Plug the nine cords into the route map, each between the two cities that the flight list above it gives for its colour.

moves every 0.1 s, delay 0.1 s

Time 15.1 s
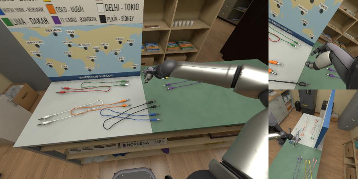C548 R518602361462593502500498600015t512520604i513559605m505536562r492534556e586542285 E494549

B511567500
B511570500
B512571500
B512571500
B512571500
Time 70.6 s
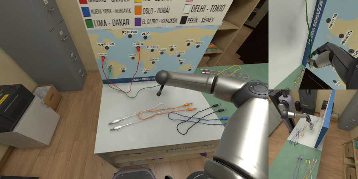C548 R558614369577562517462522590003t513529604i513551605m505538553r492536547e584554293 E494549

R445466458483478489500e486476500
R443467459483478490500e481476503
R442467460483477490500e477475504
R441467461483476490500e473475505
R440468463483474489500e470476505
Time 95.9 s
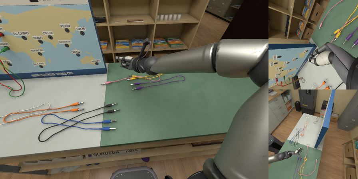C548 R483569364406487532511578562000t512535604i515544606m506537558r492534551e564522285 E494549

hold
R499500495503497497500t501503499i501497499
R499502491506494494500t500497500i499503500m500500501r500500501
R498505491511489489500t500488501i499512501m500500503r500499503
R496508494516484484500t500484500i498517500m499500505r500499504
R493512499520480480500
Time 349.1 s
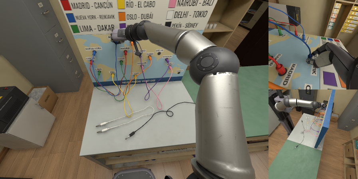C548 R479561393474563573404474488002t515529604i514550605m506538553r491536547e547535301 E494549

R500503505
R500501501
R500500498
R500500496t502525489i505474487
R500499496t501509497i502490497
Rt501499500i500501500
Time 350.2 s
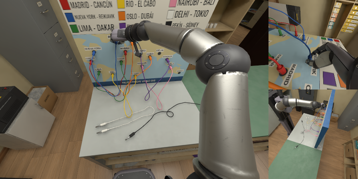C548 R479561390475563574404474489009t515525604i513555606m506538553r491536547e549532298 E494549

Rt498498500m500499507r500499504
Rm500498504r500499504
Rm499499503r500499504
Rm499500502r500499504
hold
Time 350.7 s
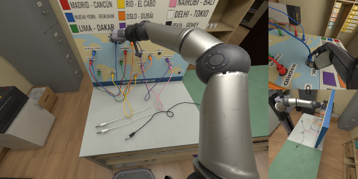C548 R479561390475563574404474489012t513522604i513557605m505535561r491534554e549532298 E494549

hold
R500496494t499498500i500502500m500501501
R502493488
R506487478t500498500i500501500
R509485467498500500500t500499500e519475477
R514494456489501501500e520471470
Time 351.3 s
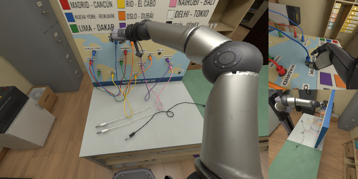C548 R480559386475563574404474489015t513520604i513559605m505537562r491534555e551530296 E494549

R518506447478503502500
R521521444470504503500
R522531445466505503500
R522540447465505502500
R522544450466505502500
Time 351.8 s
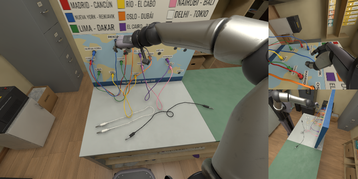C548 R488564366475581552405469502015t513520604i513559605m505537562r491534555e559520284 E494549

R521547451467506501500
R520548452468507501500
R520549452469508501500e507497492
R519551453470509501500
R518552454471510501500
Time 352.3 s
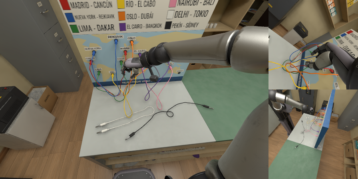C548 R496584346476596515407473524015t513520604i513559605m505537562r491534555e564518279 E494549

R517553454472512502500
R517553454472514503500
R517554454473515504500
R516555453474517506500
R514556453474518507500
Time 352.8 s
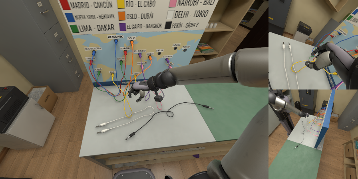C548 R503605327471594483414482548015t513520604i513559605m505537562r491534555e570521279 E494549

R513557454474520508500
R512557455474520509500
R509554460475519510500
R507549466477517509500
R503541475484513507500
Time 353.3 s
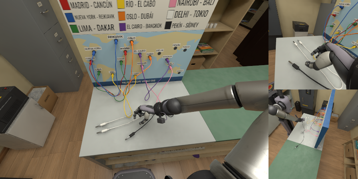C548 R508627309453580462432494573015t513520604i513559605m505537562r491534555e587539282 E494549

R501532483490509504500
R500520491
R500511496498502501500
R499504499
hold
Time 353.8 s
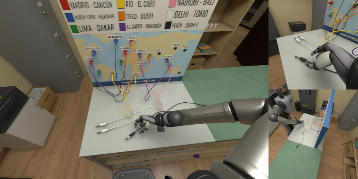C548 R508637304445572458440500580015t513520604i513559605m505537562r491534555e595554282 E494549

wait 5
R498500500
hold
hold
hold
R493502497
R486506494
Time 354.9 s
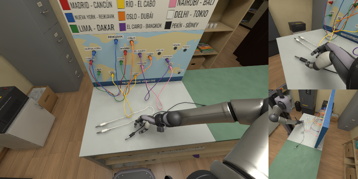C548 R508637304445572458440500580015t513520604i513559605m505537562r491534555e595555282 E494549

R482511492
R482515493500501500500
R486518495
R491520496t500502500i500497500
R495519498t500504500
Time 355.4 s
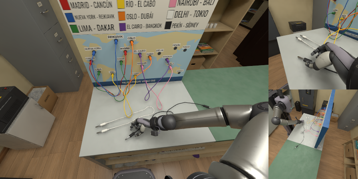C548 R502642301444572458440500580015t513520604i513559605m505537562r491534555e596565284 E494549

R498517498t500502500i500498500
R499511499t500505499i500496499
R499506499t500499500i500501500
Ri500500501
Rt499502501i500498501
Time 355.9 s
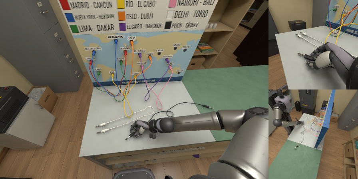C548 R501647301444572459440500580010t513524604i513556605m505537562r491534555e597572284 E494549

Ri500496500
Rt499504500i500494500
Rt499506500i500494500
Rt499506500i500495500
Rt499502499i500498499
Rt499507497i501492497r500500499
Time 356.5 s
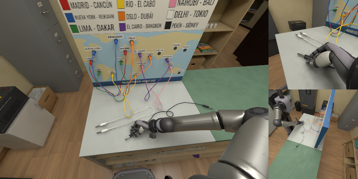C548 R501647301444572459440500580005t514527605i513551606m505537562r491534555e597572284 E494549

Rt500512495i502487495m500500497r500500497
Rt500516494i503484494
hold
Rm500500497r500500498
Rr500500498
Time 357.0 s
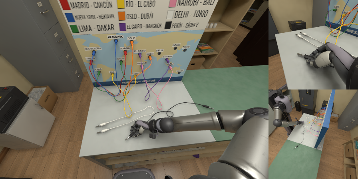C548 R501647301444572459440500580003t514528604i514550605m505537560r491534553e597572284 E494549

Ri501484494m500500497r500500498
Rr500500498
Rm500500498r500501498
R500500500
R500495500t501514495m500500498r500501498
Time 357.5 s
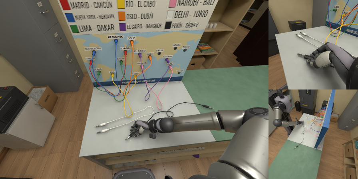C548 R501647301444572459440500580003t513528604i513550605m505537556r491534550e597572284 E494549

R500488500
R500475501499500500500t501512496i502486495m500500498r500501498
R501463502497500500500t501508498i502491497m500501498
R509456507489505502500t501506499i501493498m500501499e483432503
R519454514481510503500
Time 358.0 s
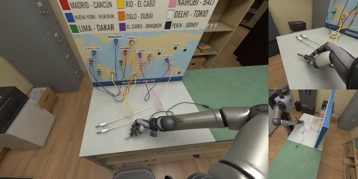C548 R501641301444571458440500580003t513528604i513550605m505537553r491536547e596566284 E494549

R530456521474515504500t501509497i501491497
R536456527470517503500t501511497i502490497
R540457529468518502500t501512496i502488496
R541457531466517501500t501513496i502486495
R542458531466517500500t501514495i502485494
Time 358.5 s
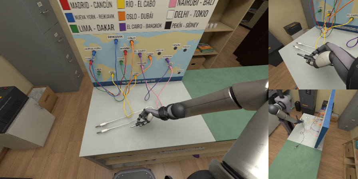C548 R511624308433553448454525585004t514528604i513550606m505538553r491536547e583535283 E494549

R543457532466517498500t502515495i503484494
R544457533467517495500
R546456535469518493500
R546456536471520490500
R547456538474522488500
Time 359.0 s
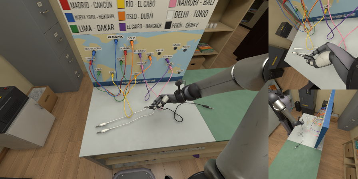C548 R529606321421532447475562574003t514528604i514550605m505538553r491536547e566521282 E494549

R546457539478524484500e468491502
R545458540482525482500e469493503
R542460539488527480500e470494502
R539463538493528479500
R535467537499530479500
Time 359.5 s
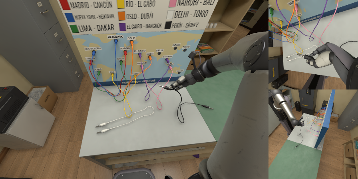C548 R547590337413535465512583555004t514528604i514550605m505538553r491536547e554517282 E494549

R531471535503530479500
R527475534506531480500
R523478533508531481500
R519482532510532483500t502514496i502486495r500501500
R516485532512532485500t502515495i502485494
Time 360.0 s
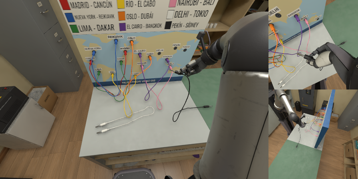C548 R560580353419559501554573542004t514528604i514550605m505538553r491536547e543515281 E494549

R514488533513533487500
R512491535513533489500
R510493539513534491500e464518515
R508496542512534493500
R504499545511529495500
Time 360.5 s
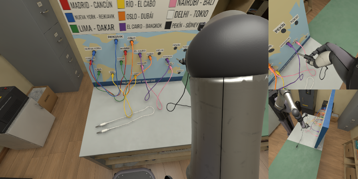C548 R567576368441568543580556522003t514528604i514550605m505538553r491537547e531517283 E494549

R501501545509523497500
R499503540506514498500
R498503532504508499500
R498502520
Rt502513496i502487495
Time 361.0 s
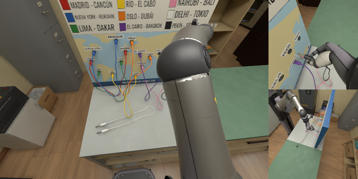C548 R569577385460565565586551503003t514528604i514550605m505538553r491537547e525528292 E494549

R499499503t501511497i501488496
R499499500t501506498i501493498
Ri501493498
Rm500500501r500499501
hold
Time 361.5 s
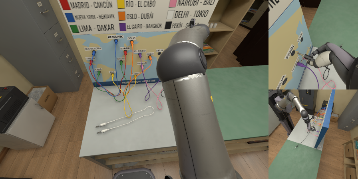C548 R569577388461564566586550502004t514527605i513550606m505538553r491537547e525530294 E494549

hold
hold
hold
hold
hold
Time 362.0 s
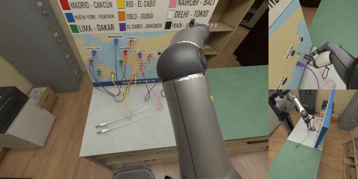C548 R569577388461564566586550502004t514527604i513550606m505538554r491536548e525530294 E494549

hold
R498499501500498500500
R497500504500496500500
R497500506500496500500
R497500506500497500500
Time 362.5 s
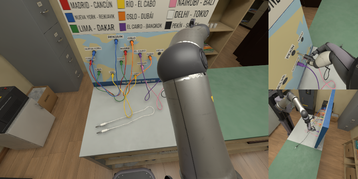C548 R569577389460564565586550503004t514527604i513550606m505538554r491536548e526530294 E494549

R497499506500498500500
R498499506
R498499506
R499499505
R498498505
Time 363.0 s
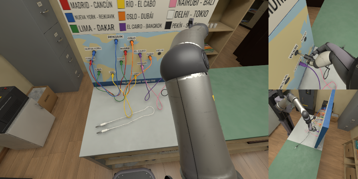C548 R568577391458564564586550506004t514527604i513550606m505538554r491536548e528531296 E494549

R498498503
R498498502
hold
hold
hold
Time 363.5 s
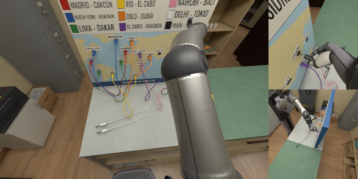C548 R568577393458564564586550506004t515527604i513550606m505538554r491536548e529532297 E494549

hold
hold
hold
R499498498
hold
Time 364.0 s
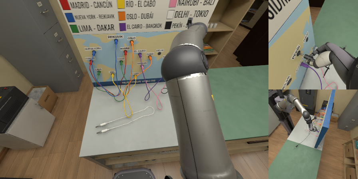C548 R568577393458564564586550506004t514527604i513550606m505538554r491536548e529532297 E494549

hold
hold
Rt500507498
hold
Rt499509498i501491497
R500498501t500513496i502486495
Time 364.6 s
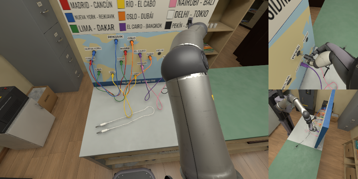C548 R568577393458564564586550506004t514527604i513550606m505538554r491536548e529532297 E494549

R501497503t500514495i502485494
Rt501515495i503484494m500500499r500500499
R500498502
R498499504
R496499507
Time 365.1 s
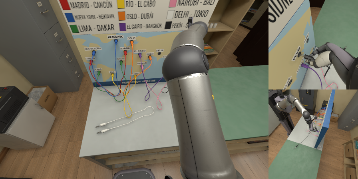C548 R568577394458564564586550506003t514528604i514550606m505538553r491536547e530533297 E494549

R494498510
R494498513t503518494i502481492r500501500
R493499515t504521492i503478490
R493499514t503524490i503475488
R492498515t505526488i505473486
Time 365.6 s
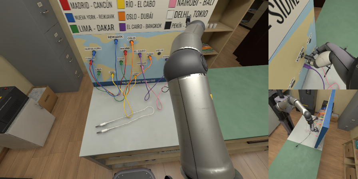C548 R567577398458565564586550505003t512529604i513550605m505538553r491536547e531536300 E494549

R491499518t506529486i506470484
Rt508529485i507469482
R492500514t509528486
hold
hold
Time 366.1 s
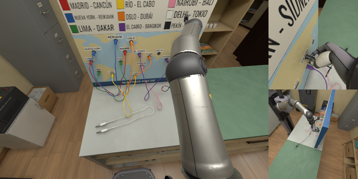C548 R566576401458565564586550505002t511530603i513551606m505538553r491537547e533539303 E494549

hold
hold
hold
hold
hold
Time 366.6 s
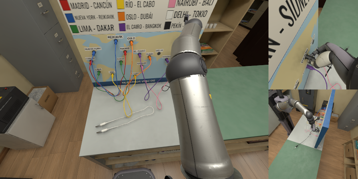C548 R566576402458565564586550505001t511530603i513551606m505538553r491537547e533539303 E494549

hold
Rt510527486i507468482
hold
hold
R495499502
R497499498
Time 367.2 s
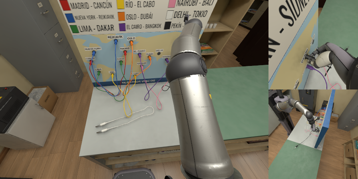C548 R566576402458565564586550505001t511530603i513551606m505538553r491537547e533539303 E494549

R499499496
R499498495t507521491i505475488
R499498495t502508498i502491498
Rt499500500i500501500
R499498496t498498500i499502500
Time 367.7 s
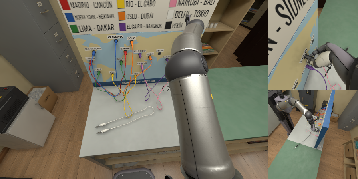C548 R567576399458564564586550506002t513529604i513551606m505538553r491537547e532537300 E494549

Rt499497499i499503499
Rt499496499i499503499
Rt500494500i500505499m500498503r500499504
Ri500503500m500499503r500497505
Rt501497501i500501500m500499506r500498505
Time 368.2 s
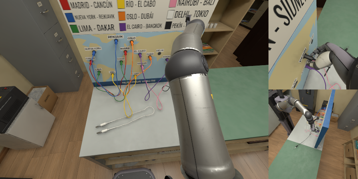C548 R567576399458564564586551506011t512524604i513557605m505537554r491536549e533537300 E494549

Rm500500505r500499504
Rm500500502r500500504
Rm500500502
Rm500500502
hold
Rm500500502
